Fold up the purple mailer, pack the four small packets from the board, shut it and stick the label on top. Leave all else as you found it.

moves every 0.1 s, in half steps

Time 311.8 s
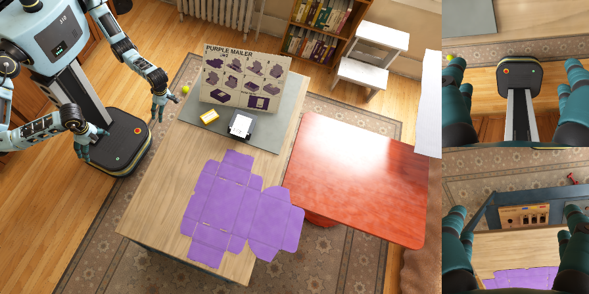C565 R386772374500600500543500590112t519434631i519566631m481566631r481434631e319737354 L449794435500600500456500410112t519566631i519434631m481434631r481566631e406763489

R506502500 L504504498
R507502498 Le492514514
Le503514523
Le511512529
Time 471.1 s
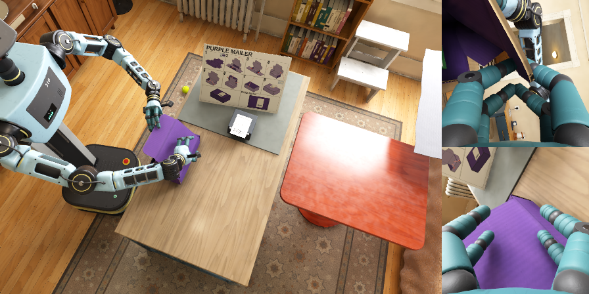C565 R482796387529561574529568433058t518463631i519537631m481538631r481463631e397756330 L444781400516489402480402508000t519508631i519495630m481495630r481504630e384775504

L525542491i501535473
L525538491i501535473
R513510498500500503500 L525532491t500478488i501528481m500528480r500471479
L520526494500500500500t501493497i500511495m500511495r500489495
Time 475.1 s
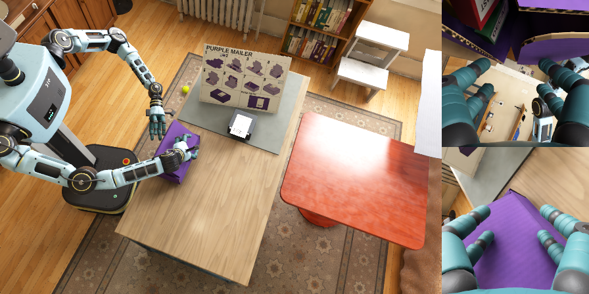C565 R481798388528569567542554427058t518463631i519537631m481538632r481463631e397755329 L444799401512519402535407487055t519535631i519463631m481463631r481537631e392766506

R503516508477488489500m500501500 L503548503492498482500t501498500
R502516507477490489500 L503548503494498483500i500501500m500501500r500499500
R502516507477490489500 L501544501495498485500t501500500
R502516507476490488500m500501499r500500501 L503540503495498485500i500503500m500503500r500497500
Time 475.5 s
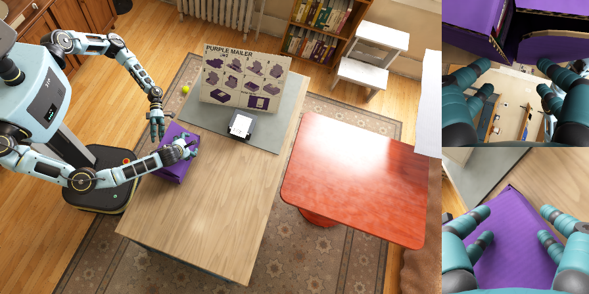C565 R480799390529576559550540424058t518463631i519537631m481538632r481463631e398754328 L443806402514513402525404491053t519532631i519463631m481463631r481536631e388772504

R500516508474490487500 L501534501495498485500
R499516507473492482500m500500499 L501526501494498483500t500499500i500502500m500502500r500498500
R497518509470492480500m500499500 L500518500491500480500t500495499i500509499m500509499r500491499
R495520509465494478500 L500514500489500473500t500490498i500517497m500517497r500483497
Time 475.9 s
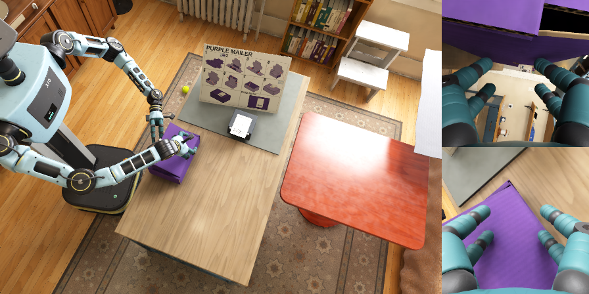C565 R478800391533580549556525421058t518463631i519537631m481538631r481463631e398752327 L442810402515509401516401494045t518528630i519466631m481467631r481533631e385776502

R495522509461494474500 L499510501486500468500t500487497i500524494m500524494r500476494
R495518509461496474500 L490506504489498473500t500506502i500498501m500498501r500502501
R496516507463498475500r500501500 L476498511497498494500i500490502
R499514507468500481500 L462488514505500513500t500511502
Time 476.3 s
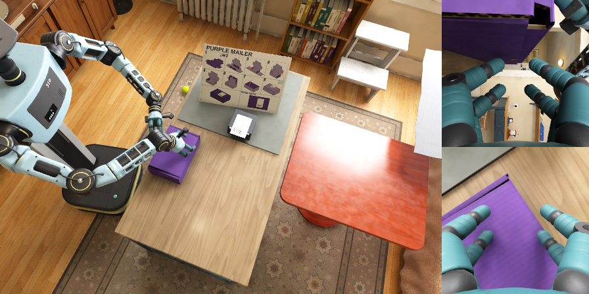C565 R477802392544584533560500420058t518463631i519537631m481537631r481462631e398751325 L440810403516501401502400499034t519527631i519476630m481476630r481523630e381780501

R500514506478500488500 L450480518506500517500i500493501
R503504500r500501500 L451478517t500501500
R503484494r500501500 L465486511
R498470473499510504500t500510500i500490500m500490500r500510500 Lr500501500
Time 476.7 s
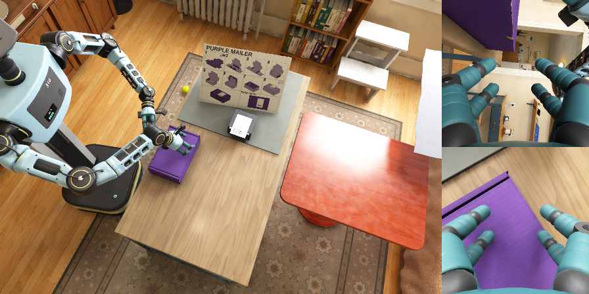C565 R476802392548584525559490420058t518463631i519537631m481537631r481463631e398749326 L432807406516505401509401496045t519531631i519470631m481470631r481530631e377775508

R490462438502536513500t500512500i500488500m500488500r500512500
R481466401503562523500t500511500i500488500m500488500r500511500
R474470376505580527500t500506499i500490498m500490498r500510498
R471472365505588530500t500502500i500498500m500498500r500503500
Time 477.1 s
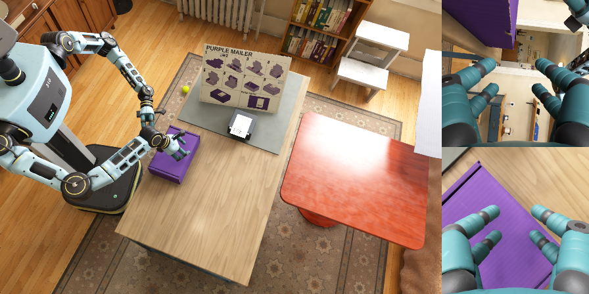C565 R473796380546588514537495407034t518475631i519525631m481525631r481475631e397746319 L431806406516505401509400497045t519531631i519469631m481470631r481530631e377775509

R470474361505592532500t500508498i500489497m500489497r500512497
R468474359505592532500t500500501i500501501m500500501r500499501
R465474359505592532500
R469478376504582531500t500497501r500495501
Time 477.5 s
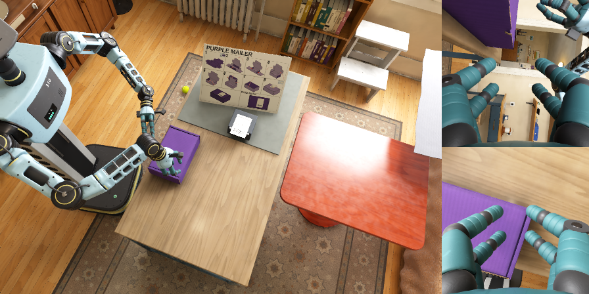C565 R467792357533594497489501401028t518477631i519522630m481521631r481479631e393743311 L431806406516505401509400497045t519531631i519469631m481470631r481530631e377775509

R479486414502556521500
R492494456
R501500484500512506500m500501500
R504502496
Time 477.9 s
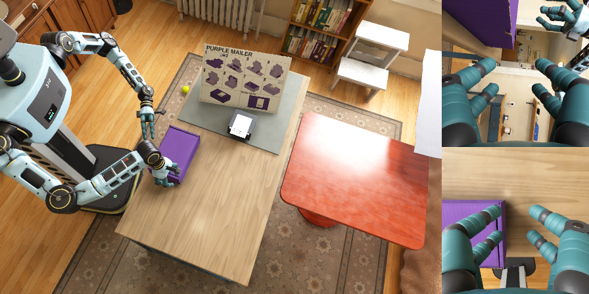C565 R463789346524597492466500406031t518476631i519524631m481523631r481476631e392741308 L431806406516505401509400497045t519531631i519469631m481470631r481530631e377775509

hold
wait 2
L504506498
R506506500 L506506497
L506506494
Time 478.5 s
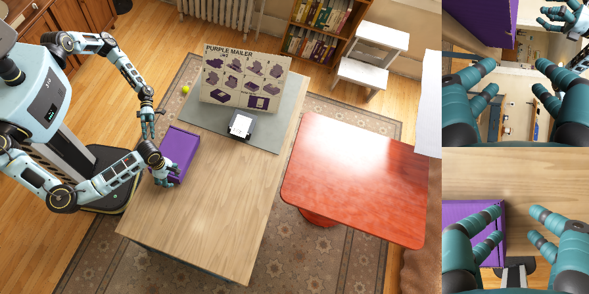C565 R463789346523597491464500407031t518476631i519524631m481524631r481476631e392741308 L431806406516505401509400497045t519531631i519469631m481470631r481530631e377775509

hold
R507504498
hold
hold
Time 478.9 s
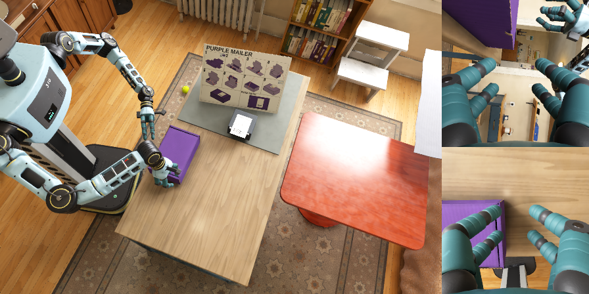C565 R463790346523597491464500407031t518476631i519524631m481524631r481476631e392741308 L432807405516505401509401497045t519531631i519469631m481470631r481530631e377775508

L507502504503500506500t500499500i500501500m500501500r500499500
L518486528511504527500t500495500i500505500m500505500r500495500
L534466554520510552500
L553456572530512567500t500495500i500505500m500505500r500495500
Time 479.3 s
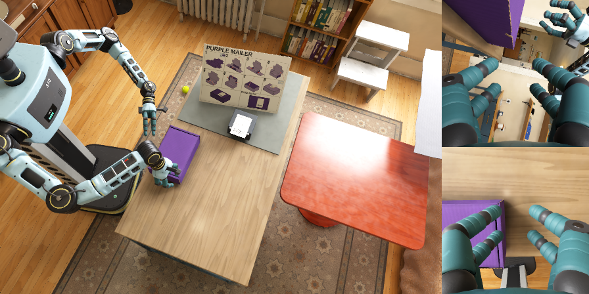C565 R463790346523597491464500407031t518476631i519524631m481524631r481476631e392741308 L434803410511513401525404490038t519527631i519473631m481474631r481527631e380770512

L569456582539510570500t500495500i500505500m500505500r500495500
L581458577547504567500t500495500i500505500m500505500r500495500
L589458568557494562500t500497499i500504499m500505499r500495499
L595458554564480555500t500488496i500517494m500518494r500482494
